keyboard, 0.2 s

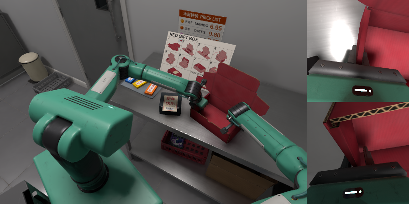R 396 791 556, 34 89 29, -65 0 76, 30. L 225 803 708, 33 90 28, 65 -1 -76, 9. Base. Camera 828, -4 73 69, 100 5 0

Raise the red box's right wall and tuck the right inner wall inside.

L> x2
